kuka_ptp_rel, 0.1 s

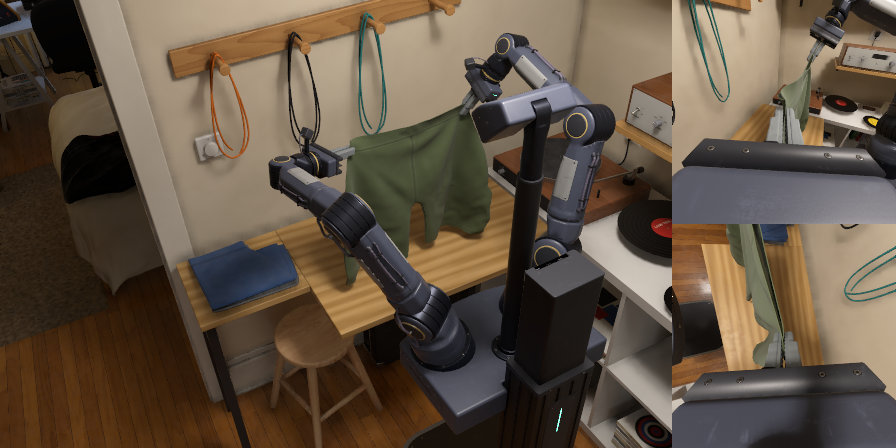R joints -26 9 -22 66 7 85 96, 486 -208 1270, 35 40 -85, 94 -15 32, 3. L joints 28 12 20 85 57 79 -97, 488 162 1263, 26 -95 -18, -97 -26 0, 4. Torso joints 498. Base. Camera -845 779 2173, 73 -30 -62, -45 -89 -9

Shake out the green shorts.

R: PTP_REL {A1 0.13, A2 0.19, A3 -0.03, A4 -0.22, A5 0.13, A6 0.06, A7 -0.12}
R: GRIP(0.8)
L: PTP_REL {A1 -0.14, A2 0.24, A3 0.03, A4 -0.29, A5 -0.10, A6 -0.10, A7 0.14}
L: GRIP(5.9)
